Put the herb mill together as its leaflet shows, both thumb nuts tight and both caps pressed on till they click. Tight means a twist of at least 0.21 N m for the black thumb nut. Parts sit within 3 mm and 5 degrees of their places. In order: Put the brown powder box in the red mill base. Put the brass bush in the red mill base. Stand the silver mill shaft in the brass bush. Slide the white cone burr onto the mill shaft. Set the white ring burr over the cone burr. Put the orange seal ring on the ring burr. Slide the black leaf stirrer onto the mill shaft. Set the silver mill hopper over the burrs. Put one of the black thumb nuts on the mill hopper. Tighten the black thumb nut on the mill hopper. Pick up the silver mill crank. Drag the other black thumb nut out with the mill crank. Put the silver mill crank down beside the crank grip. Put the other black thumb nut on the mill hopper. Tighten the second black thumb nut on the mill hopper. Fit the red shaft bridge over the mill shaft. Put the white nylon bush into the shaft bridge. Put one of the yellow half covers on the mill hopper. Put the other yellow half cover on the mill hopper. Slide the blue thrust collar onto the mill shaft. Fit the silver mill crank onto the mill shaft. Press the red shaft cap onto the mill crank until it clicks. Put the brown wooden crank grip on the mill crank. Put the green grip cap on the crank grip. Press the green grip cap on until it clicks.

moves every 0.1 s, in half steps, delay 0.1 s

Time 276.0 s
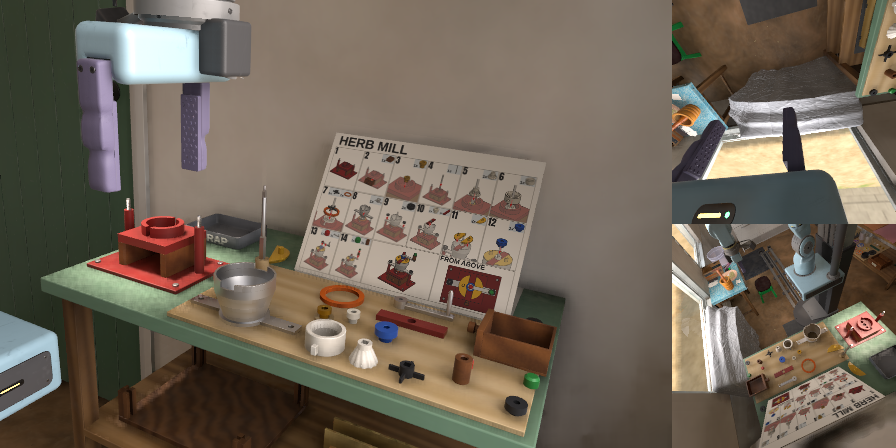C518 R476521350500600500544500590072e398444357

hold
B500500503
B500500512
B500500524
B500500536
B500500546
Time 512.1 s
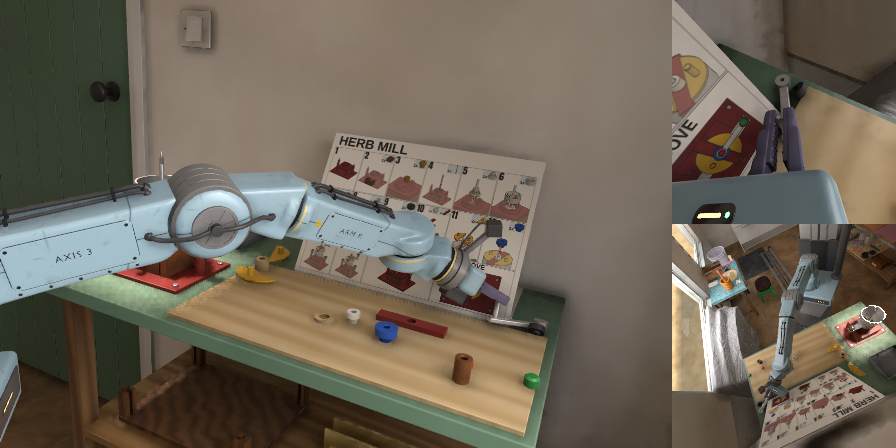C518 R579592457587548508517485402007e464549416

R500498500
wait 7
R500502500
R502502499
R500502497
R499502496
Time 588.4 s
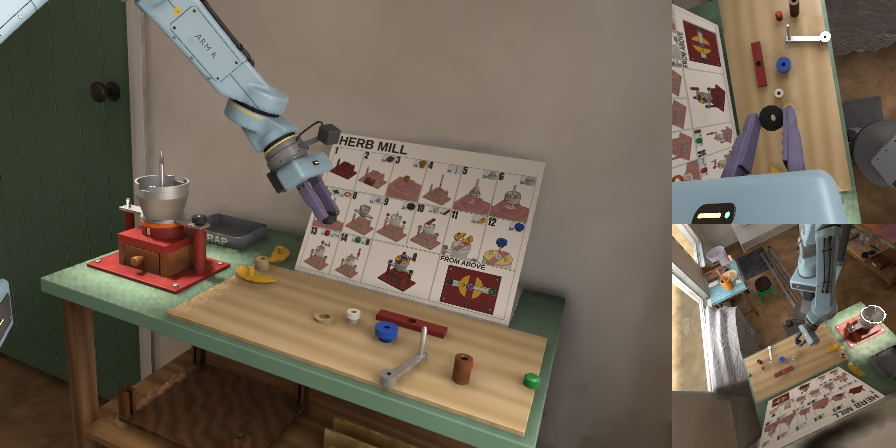C518 R499559452558577472456500410027e419468428

R405470539
R403474540
R402480542
R401484544
R404488545
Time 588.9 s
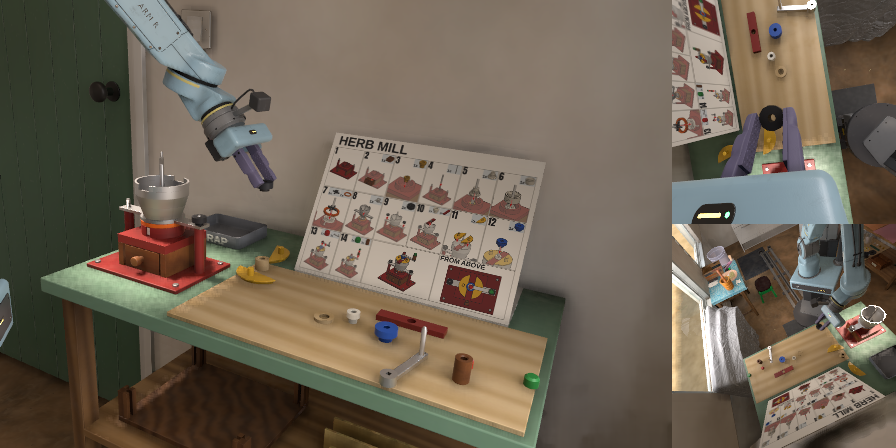C518 R473551462558577472456500410027e403460428

R404492545
R404498545
R404500548500500500500
R405500546
R405500546
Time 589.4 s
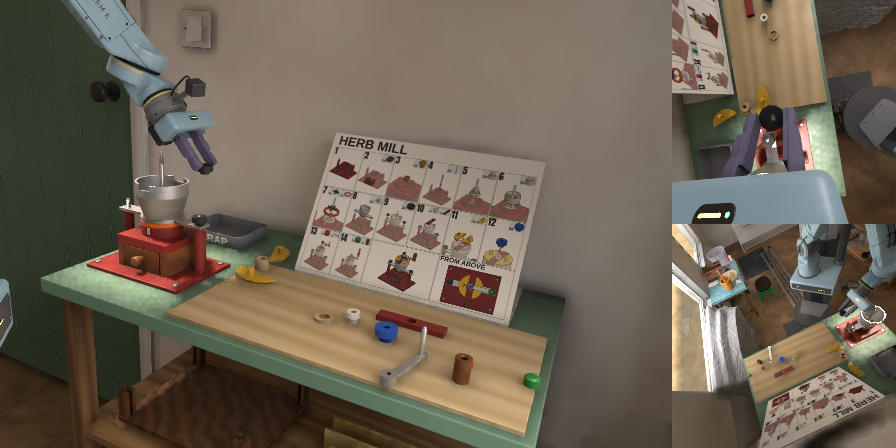C518 R446549475558577472456500410027e391458431

R405500546
R404504548
R405506549
R409512551
R414520555
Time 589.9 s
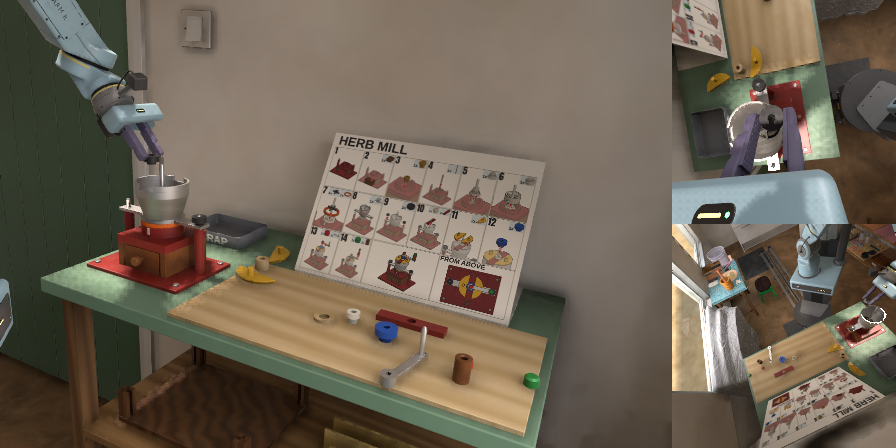C518 R422549486558577472456500410027e381461437

R420532560
R431544562
R453558561
R472566557
R490558541
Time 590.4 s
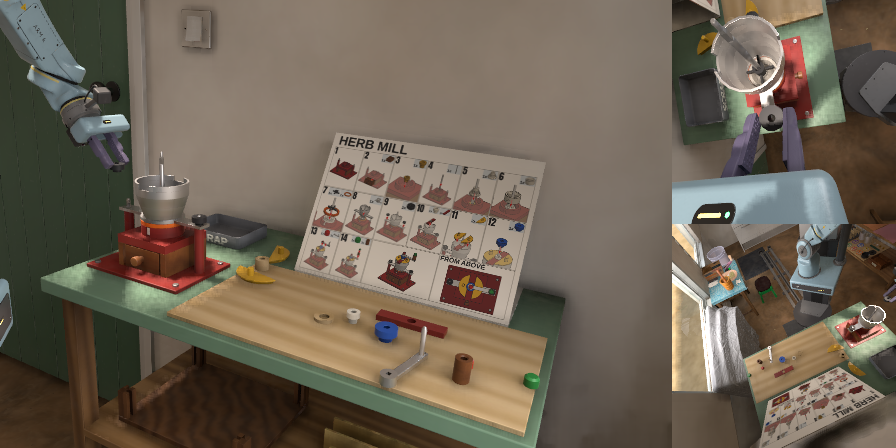C518 R400560504558577471456500410027e372474451

R500540527
R504520512
R502506503
hold
hold
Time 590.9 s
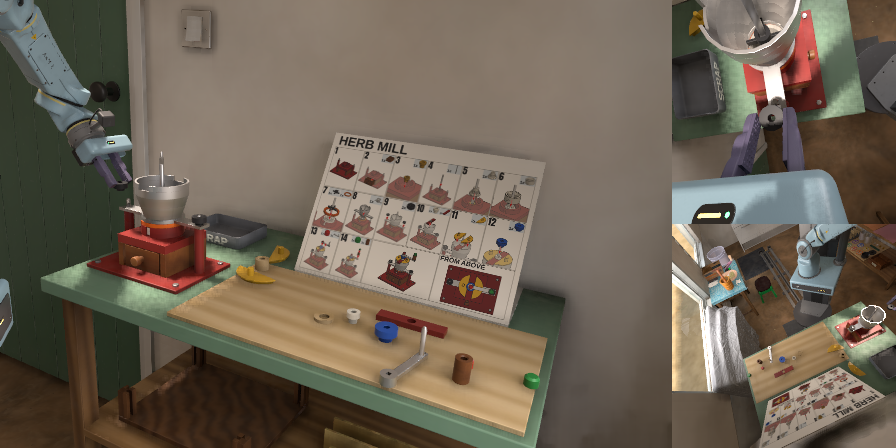C518 R399569511557577471456500410027e372482458

R513502493
R522504489
R522512489
R514522492
R508524494
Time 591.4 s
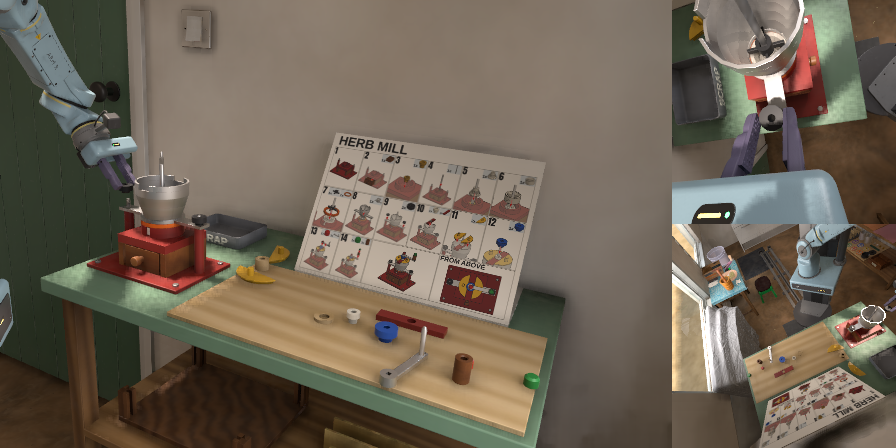C518 R402570509557577472456500410027e374482458

R503520498
R500516500e492508506
R498514501
R498508501
hold
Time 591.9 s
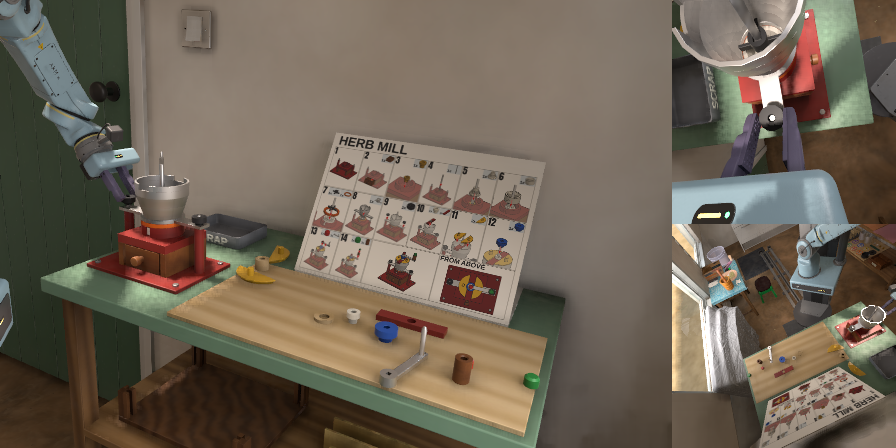C518 R403575508558577471456500410027e373484459

hold
R499502498500500500515
R498504497502500503507
R498504497512500523500
R499504496523500545500
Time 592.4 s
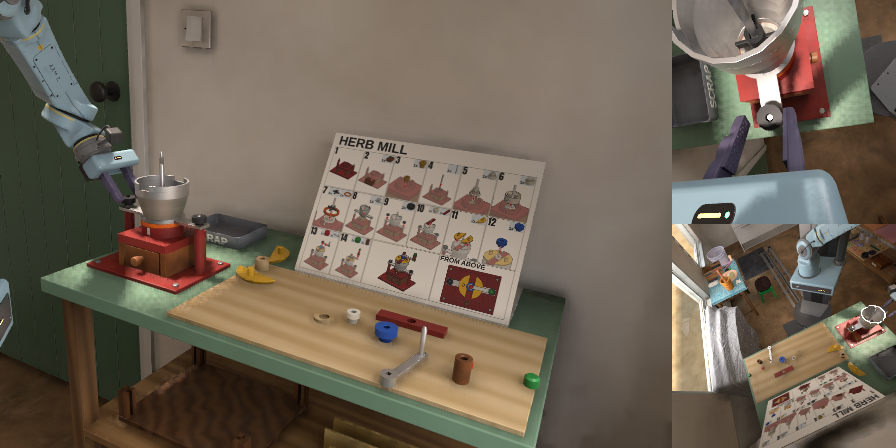C518 R402576508555579473456500410038e373484459

R500504497527500554500
R497506500527498554500
R498508501527498557500
R500504500526500553500
R501500502516502533500
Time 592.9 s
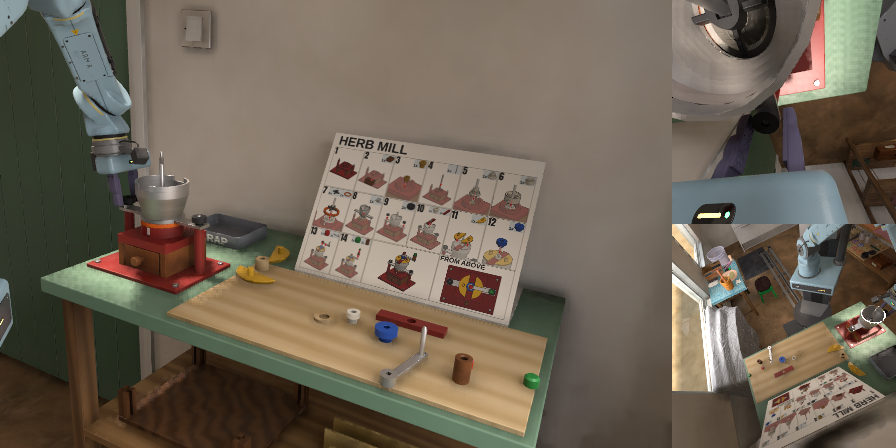C518 R402578507510599495457500410034e396475448

R498498501507500513500
hold
hold
hold
hold
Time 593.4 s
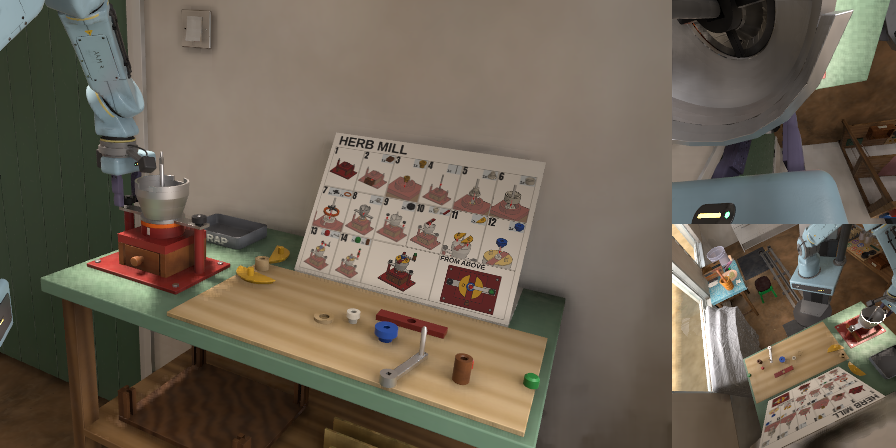C518 R402578508500600500457500410034e404474445

R502502503500502500466
R505502506500510500500
R499502508500548500500
R493500507500590500500
R493500510500610500500
R494500512500616500500
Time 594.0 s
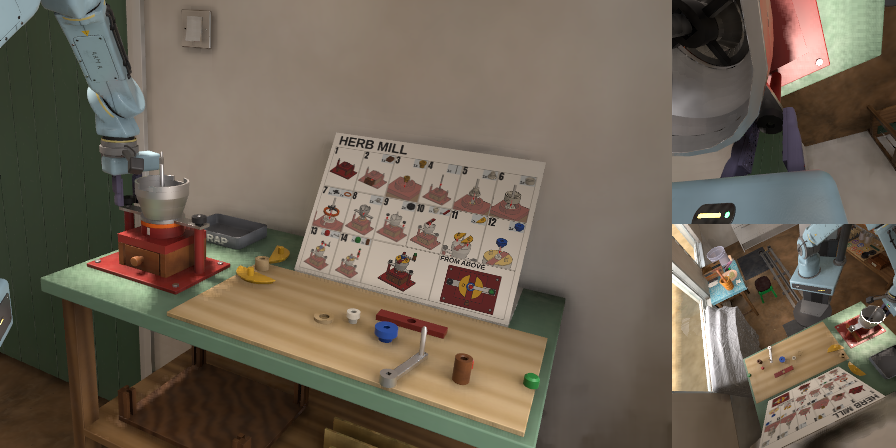C518 R402578509500600500428500430027e401474446

R497500512500616500500
R499500513500614500500
R502500513500614500500
R505500511500614500500
R507500510500614500500
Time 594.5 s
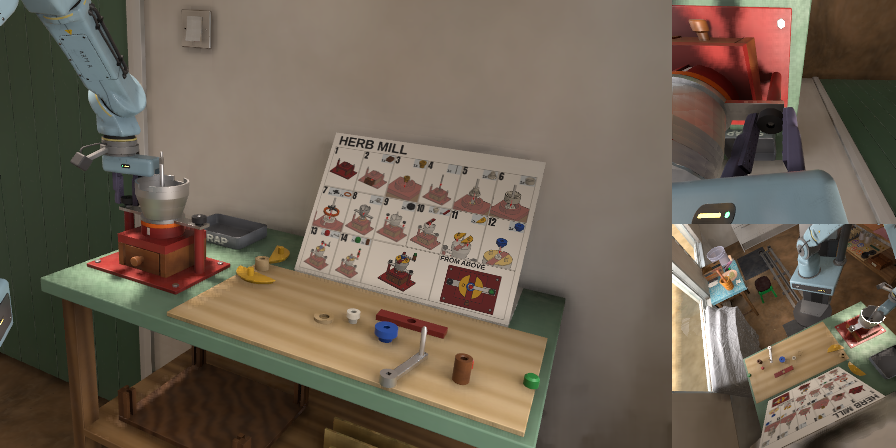C518 R401578513500600500405500533027e390475450

R509500509499614498500
R511500505499612498500
R512500503500614500500
R513500501500614500500e458512513
R512498499499614498500
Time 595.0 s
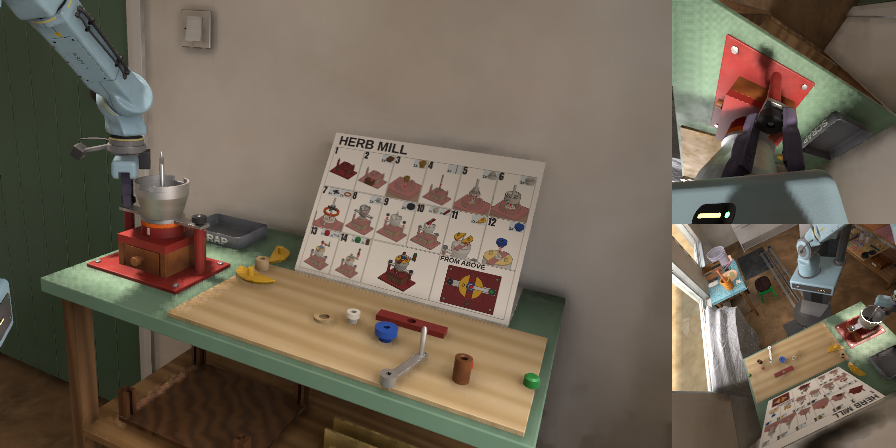C518 R404578515499600500485500599027e381477454

R511498495500614500500
R510498493500616500500
R507498490500614500500
R505498489500604500514
R503498493500566500507
